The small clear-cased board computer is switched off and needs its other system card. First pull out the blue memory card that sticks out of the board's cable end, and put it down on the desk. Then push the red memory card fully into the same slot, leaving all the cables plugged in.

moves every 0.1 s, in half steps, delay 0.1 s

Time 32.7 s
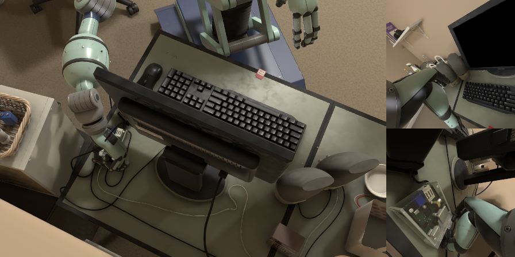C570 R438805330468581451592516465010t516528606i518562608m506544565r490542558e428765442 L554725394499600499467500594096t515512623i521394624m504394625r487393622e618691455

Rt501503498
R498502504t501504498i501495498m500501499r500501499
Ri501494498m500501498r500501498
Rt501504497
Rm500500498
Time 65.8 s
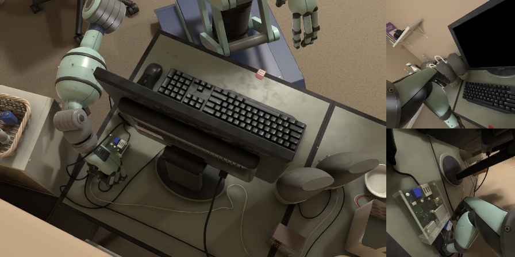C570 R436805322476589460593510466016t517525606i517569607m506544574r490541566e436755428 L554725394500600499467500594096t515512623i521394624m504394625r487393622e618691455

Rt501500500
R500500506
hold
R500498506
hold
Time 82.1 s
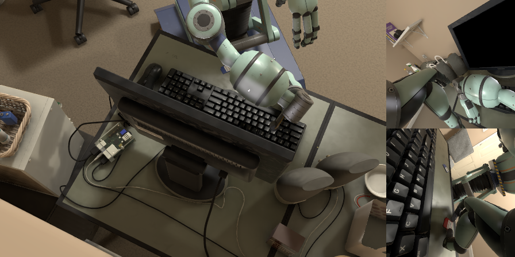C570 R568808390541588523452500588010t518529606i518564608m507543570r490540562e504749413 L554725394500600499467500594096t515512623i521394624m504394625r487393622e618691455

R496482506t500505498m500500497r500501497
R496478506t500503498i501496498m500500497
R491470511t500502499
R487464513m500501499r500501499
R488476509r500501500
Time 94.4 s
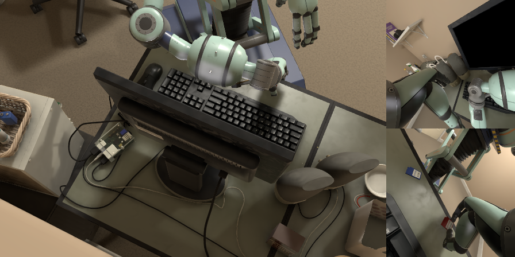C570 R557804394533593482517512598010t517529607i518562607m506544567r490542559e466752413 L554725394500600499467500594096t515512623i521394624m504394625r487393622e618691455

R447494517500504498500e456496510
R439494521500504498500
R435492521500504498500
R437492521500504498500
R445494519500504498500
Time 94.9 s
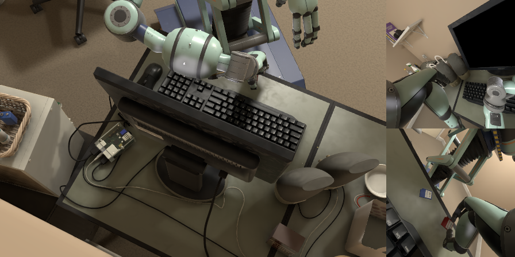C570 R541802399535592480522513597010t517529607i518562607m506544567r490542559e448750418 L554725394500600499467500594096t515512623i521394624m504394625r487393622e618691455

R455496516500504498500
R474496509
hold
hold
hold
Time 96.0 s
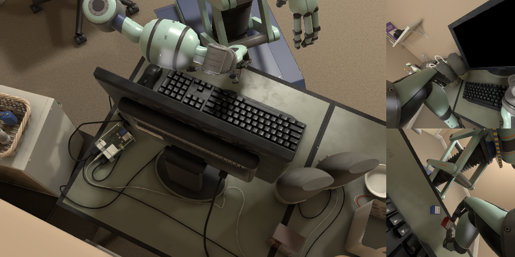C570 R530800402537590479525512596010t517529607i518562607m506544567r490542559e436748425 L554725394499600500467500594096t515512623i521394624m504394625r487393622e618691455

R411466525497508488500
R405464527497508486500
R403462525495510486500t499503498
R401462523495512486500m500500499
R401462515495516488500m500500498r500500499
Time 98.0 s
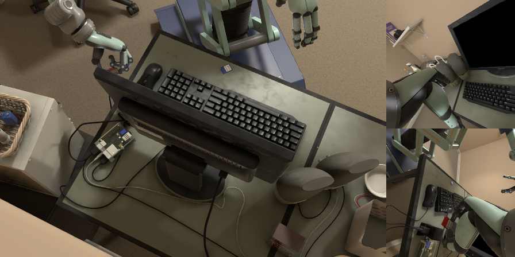C570 R444773384507574433595515526010t517529606i518563609m506544566r490542559e399706484 L554725394500600499467500594096t515512623i521394624m504394625r487393622e618691455

R461498408496532502500
R465502406496530504500t500503498
R469506403498530504500i501495498m500500499r500500499
R475510403500530502500t500504498m500501498r500500498
R481520403502530502500i501494497r500501498
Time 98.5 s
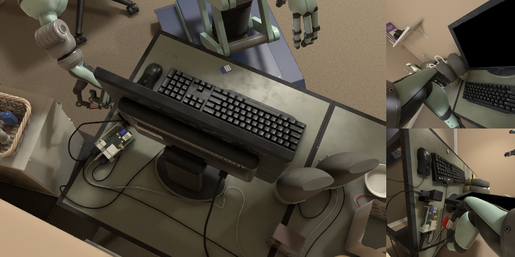C570 R433773358484572432598518496009t517529606i518563608m506544566r490542559e400713469 L554725394500600499467500594096t515512623i521394624m504394625r487393622e618691455

R485528403504530502500t500505497m500501498r500501498
R491536408508530500500t501506497i501492497m500500498
R498542416512532495500
R504546432518532493500
R509546449520528493500
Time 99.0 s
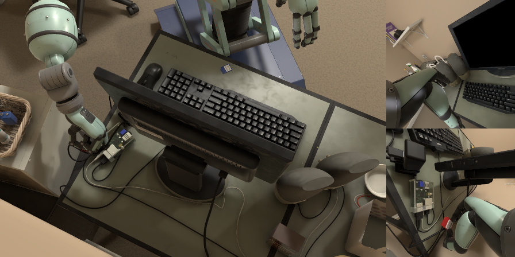C570 R428782332468577445594518470009t517529607i518562607m506545563r490543556e411734446 L554725394500600499467500594096t515512623i521394624m504394625r487393622e618691455

R510546463522528493500
R511548475522528491500
R511546481520524491500
R507540486518520493500
R506524494512514495500
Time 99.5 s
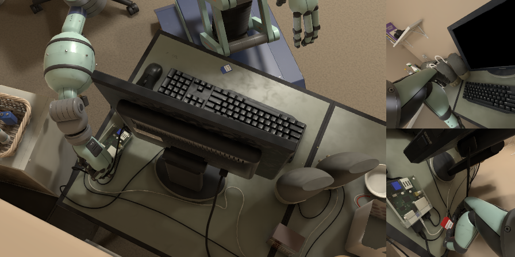C570 R431794323465588469586518452009t518529608i518561607m506545563r490543556e428741429 L554724395500600499467501594096t515512623i521394624m504394625r487393622e618691455

hold
hold
hold
Ri501494498
Rt500504497i501495499
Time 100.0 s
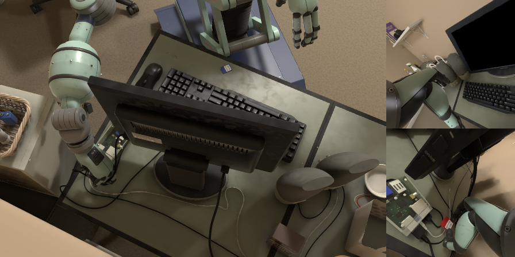C570 R432797321465591476584518448009t518529608i518561607m506545563r490543556e432742425 L554725395500600499467500594096t515512623i521394624m504394625r487393622e618691455

R503502510502502502500t500503497i501496499m500500502r500499501
R503510518506506506500m500500503r500499502
R501516524510510507500
R501516526510510507500t499504497
R501516524510508507500i500494498
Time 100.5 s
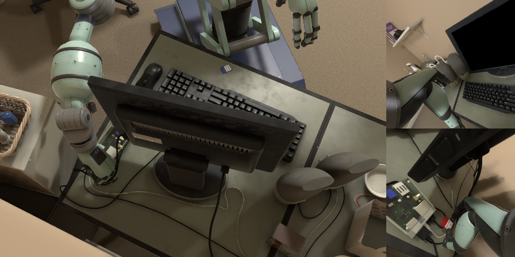C570 R432800324460590482580524446009t518529608i518561608m506545565r490542558e431742426 L554725395500600499467500594096t515512623i521394624m504394625r487393622e618691455

R503516520508508506500t500505497m500500499
R503512516506506504500t500506497i501493498r500500499
R501512514t500506496m500500498r500501498
R503510512t500505498i501495498
hold
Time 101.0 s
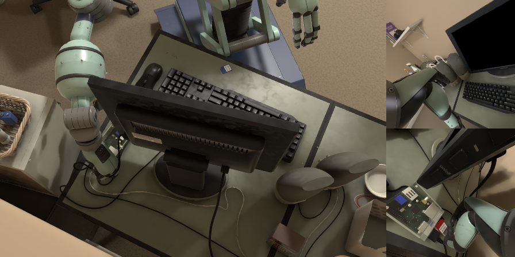C570 R432803328457590488577530444000t518535605i519555606m507545564r490543557e430743428 L554725395500600499467500594096t515512623i521394624m504394625r487393622e618691455

Rt499499502i499500502m500499511r500497510
Rt500501503i500498503
Rt500502502
Rt500504501i501496500
R500498506500500500500t500505500i501495499
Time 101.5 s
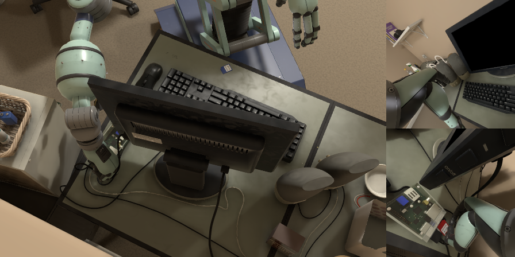C570 R433803328457590489577530444000t518538607i519552608m507543574r490540566e430743428 L554725394500600499467500594096t515512623i521394624m504394625r487393622e618691455

Rt499505500
Rt500505499
Rt500506499
hold
Rt500506499i500496498
Rt501503497i500497497
Rt501506496i501494496m500500498r500500498
Rt502508494i502492494m500500497r500500497
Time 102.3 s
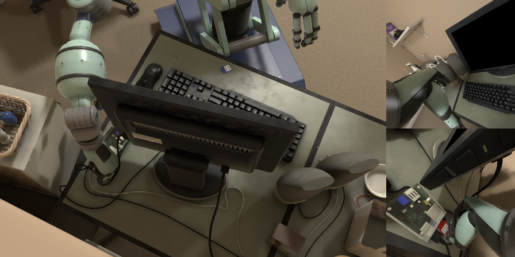C570 R433803329457590489577530444000t517541607i519552609m507544574r490540566e429743428 L554725394500600499467500594096t515512623i521394624m504394625r487393622e618691455

Rm500500497
Ri501492495m500500497r500500497
Rm500500497r500500497
Rm500500497
Rm500500497r500500497
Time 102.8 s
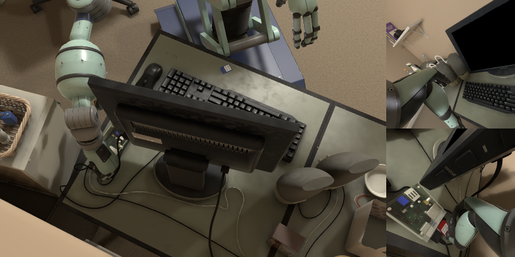C570 R433803329457590489577530444000t517542607i521551608m507544569r490540561e429743428 L554725394500600499467500594096t515512623i521394624m504394625r487393622e618691455

Rm500500497r500501497
Rm500500497
Rm500500497r500501498
Rm500500497r500501498
Rm500501498
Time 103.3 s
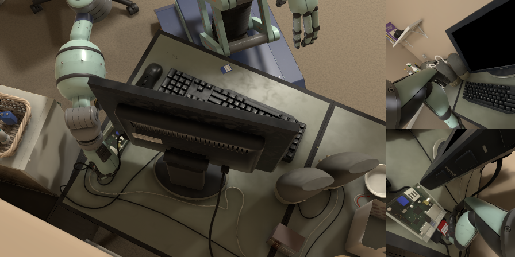C570 R433803329457590489577530444000t517542607i521551608m507544565r490541558e429743428 L554725394500600499467500594096t515512623i521394624m504394625r487393622e618691455

Rm500501498r500501499
Rr500501499
Rr500501499
hold
hold
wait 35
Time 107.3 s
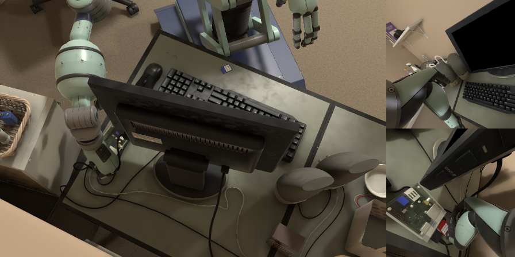C570 R433803329457590489577530444000t517542607i521551608m507545562r490543556e429743428 L554725394500600499467500594096t515512623i521394624m504394625r487393622e618691455

hold
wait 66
R498484504495502486500
R496470504491502472500
R494464504490502468500
R496466504491502472500
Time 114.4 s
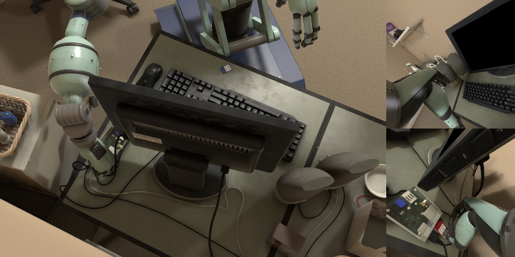C570 R433799328469594485580517442000t517542607i521551608m507545562r490543556e427742430 L554725394500600499467500594096t515512623i521394624m504394625r487393622e618691455

R498480506493500482500
R498492506498500494500
L500500502
R500498504
hold
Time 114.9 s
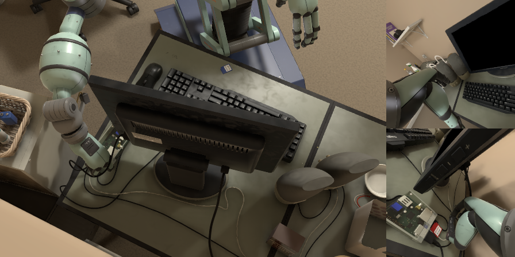C570 R433796328479596482581507441000t517542607i521551608m507545562r490543556e425742431 L554725394500600499467500594096t515512623i521394624m504394625r487393622e618691455

hold
Rt495493505i499495498
Ri500497500
Rt496493504
Rt497494504i500498501
Rt498495504i500499501
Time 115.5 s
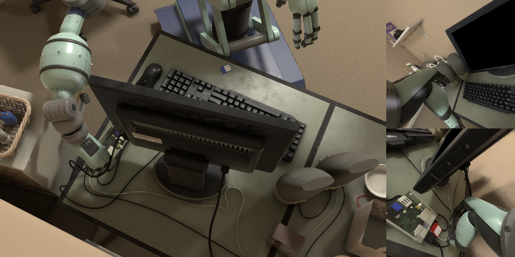C570 R433796328479596482581507442000t513535612i521548608m507545562r490543556e426742431 L554725394500600499467500594096t515512623i521394624m504394625r487393622e618691455

Rt498495503i500500501
Rt498495503i500501501
Rt498495503i500501502
Rt498495503
Rt498495502i500501501
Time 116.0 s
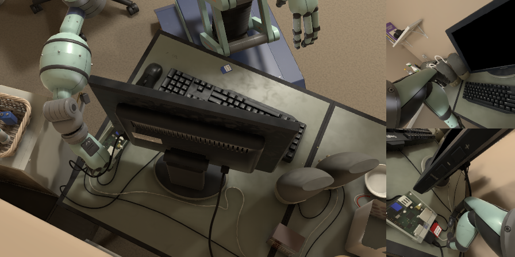C570 R433796328479596482581507442004t510527617i520548610m507545562r490543556e426742431 L554725394500600499467500594096t515512623i521394624m504394625r487393622e618691455

Rt498494502i500501501
Rt498494502i500501501
Rt500492502i500498500
Rt500492502
Rt500492502i500498500
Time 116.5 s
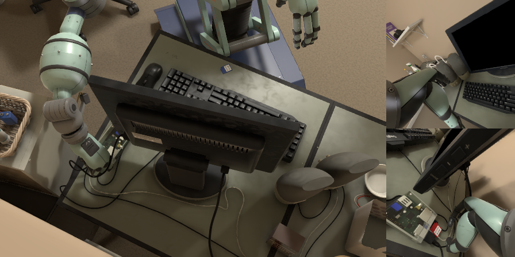C570 R433796328479596482581507441013t507518620i521549612m507545562r490543556e426742431 L554725394500600499467500594096t515512623i521394624m504394625r487393622e618691455

Rt500493502i500498500
Rt501495502i500498500
Rt503496502i500498500
Rt504496502i500498500
Rt505497501i500498500
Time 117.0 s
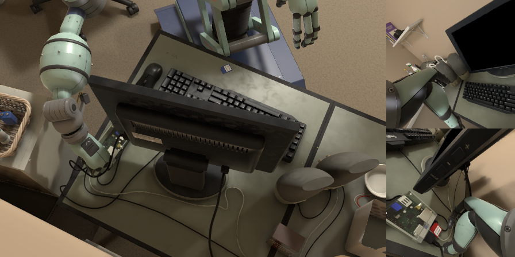C570 R433796328479596482581507442023t509507624i521545612m507545562r490543556e426742431 L554725394500600499467500594096t515512623i521394624m504394625r487393622e618691455

Rt505497501i500498500
Rt505496500i500498500
Rt505497500i500498500
Rt505496500
Ri500500501
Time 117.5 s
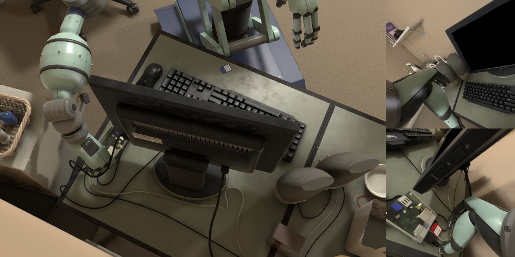C570 R433796328479596482581507441026t517502625i521542612m507545562r490543556e426742431 L554725394500600499467500594096t515512623i521394624m504394625r487393622e618691455

R500500506500502498500t501505498i500511501m500499508r500498507
R504502502505506488500t499516491i497531497
R506504498509512480500t497518483i497528497
R508502500507508484500i497520496m500500506r500499505
Rt498504491i498508497r500499504
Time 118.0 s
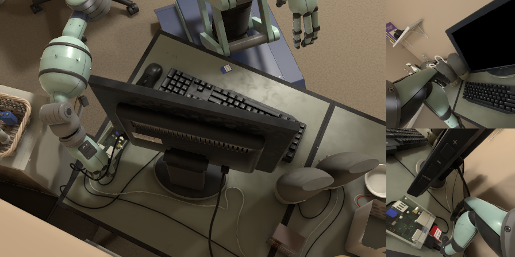C570 R434797327487598487578502437024t517518613i518569610m507544570r490541562e429743428 L554725394500600499467500594096t515512623i521394624m504394625r487393622e618691455

Rt499501496i498504498
Rr500500502
Rt500500499i499500500
hold
Rr500500499
Rr500500499
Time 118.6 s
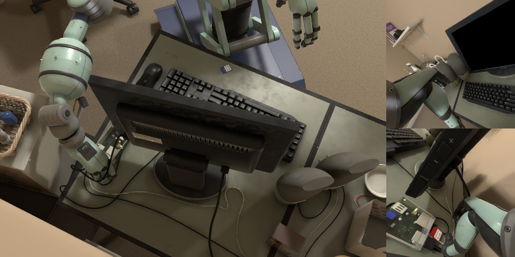C570 R434797327488599488578502437024t516520607i516574607m507544574r490540567e430743427 L554725394500600499467500594096t515512623i521394624m504394625r487393622e618691455

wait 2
Rt500500501i500501502
Rt501495508i499507510
Rt501485515i498519516
Rt499475516i499525514
Rt498475509i500519507
Rt500482501
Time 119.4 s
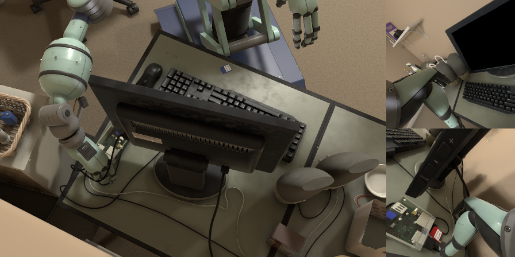C570 R434797327488599488578502437056t517500624i514598625m507544574r490540566e430743427 L554725394500600499467500594096t515512623i521394624m504394625r487393622e618691455

Rt499492498i501505499
hold
hold
Rt500503501i500494501
Rt500507502i500490502
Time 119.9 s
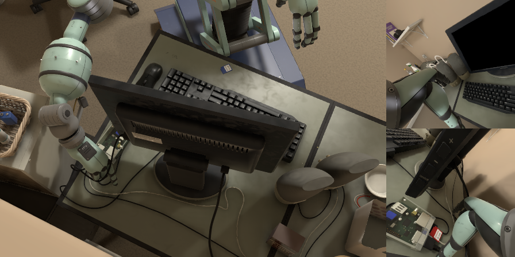C570 R434797327488599488578502437070t515488623i516604624m507544574r490540566e430743427 L554725394500600499467500594096t515512623i521394624m504394625r487393622e618691455

Rt500510501i500488501
Rt500511500i500489500
Rt500511500i500489500
Rt500510500i500490500
Rt500510500i500489500
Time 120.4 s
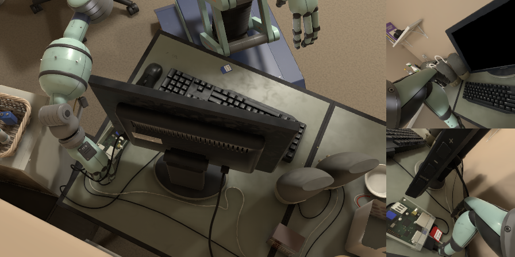C570 R434797327488599488578502437045t515504625i516585625m507544574r490540566e430743427 L554725394500600499467500594096t515512623i521394624m504394625r487393622e618691455

Rt500511500i500489500
Rt500510500i500489500
Rt500510500i500489500
Rt500509500i500489500
Rt500509500i500495500
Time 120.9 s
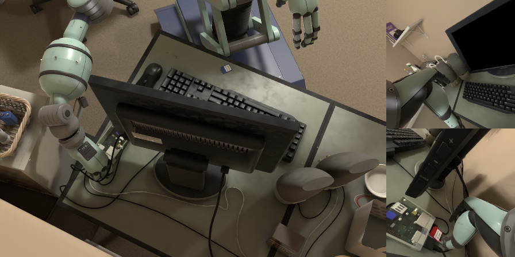C570 R434797327488599488578502437024t515518625i516570626m507544574r490540566e430743427 L554725394500600499467500594096t515512623i521394624m504394625r487393622e618691455

Rt500510500i500496500
Rt500505499i500493498m500500499
Rt499500500i500498500m499500500
Rt500501500
Rt500505499i500498499
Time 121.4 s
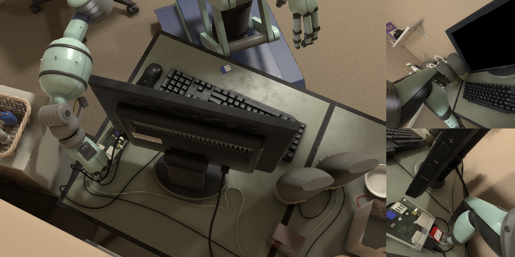C570 R434797327488599488578502437012t515526624i516563625m506544574r490540566e430743427 L554725394500600499467500594096t515512623i521394624m504394625r487393622e618691455

Rt502516496i502486496m500500497r500501498
Rt500501500i499500500m501500500r500500501
Ri499506502m500500501r500500501
Rt499493502m500500502
hold
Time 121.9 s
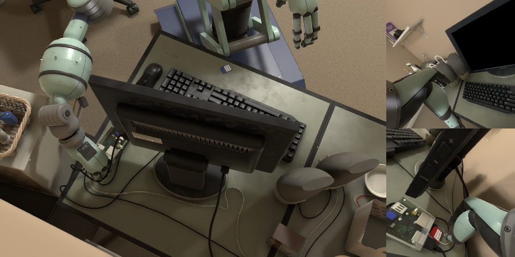C570 R434797327488599488578502437008t515530624i515563625m506544574r490540566e430743427 L554725394500600499467500594096t515512623i521394624m504394625r487393622e618691455

hold
hold
R501500510502500502500
R497500512504500506500
R495500514506500508500
R495502514506500508500
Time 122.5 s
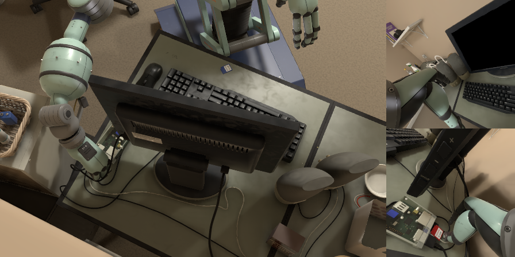C570 R433797328485598491578506438010t515529624i515564626m506544574r490540566e431742427 L554725394500600499467500594096t515512623i521394624m504394625r487393622e618691455

R497502512504502508500
R499500510502502504500
hold
hold
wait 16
R502502508
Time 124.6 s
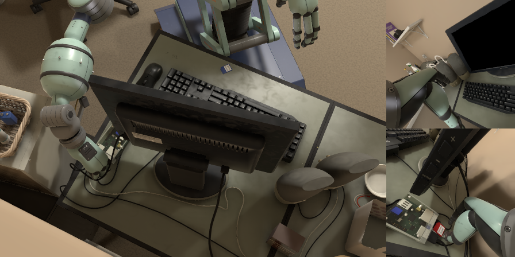C570 R432798329482598494577510437010t515529624i515564626m506544574r490540566e431742427 L554725394500600499467500594096t515512623i521394624m504394625r487393622e618691455

R502508508
R504510508
R504510506
R504510506
R502510508
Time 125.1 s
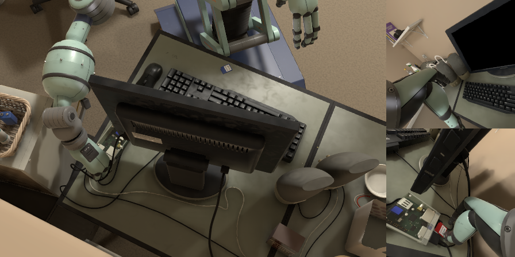C570 R433800329482598493577510437010t515529624i515564626m506544574r490540566e431743426 L554725394500600499467500594096t515512623i521394624m504394625r487393622e618691455

R501506510500500500500
hold
R500498508
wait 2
R501500510
R501500512
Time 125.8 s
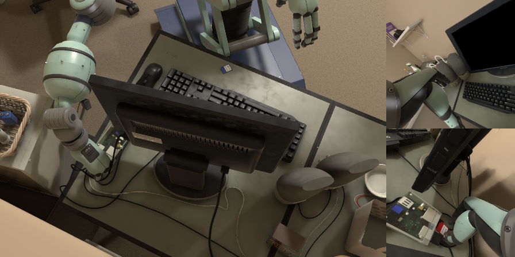C570 R433802329482598493578510438010t515529624i515564626m506544574r490540566e432743426 L554725394500600499467500594096t515512623i521394624m504394625r487393622e618691455

R501500512
hold
hold
hold
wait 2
R502498506
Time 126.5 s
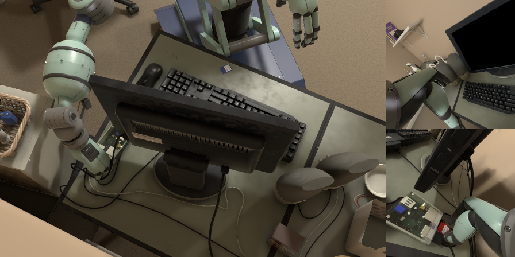C570 R433802329482598494577510438010t515529624i515564626m506544574r490540566e431744427 L554725394500600499467500594096t515512623i521394624m504394625r487393622e618691455

hold
hold
hold
hold
Rt500504500i500496500
Rt500505500i500494500
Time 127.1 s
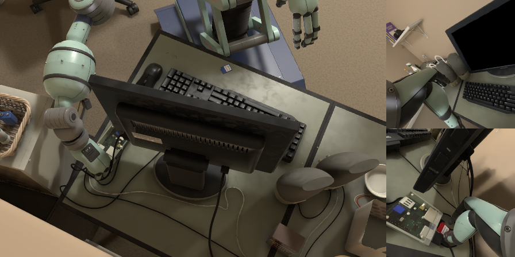C570 R433802329482598494577510438010t515529624i515564626m506544574r490540566e431743427 L554725394500600499467500594096t515512623i521394624m504394625r487393622e618691455

Rt500505500i501494500
Rt500505500i501493500
Rt500500499i501496500
Rt501505499i501493498m500500499r500500499
Rt500505499i500494498m500500497r500500497
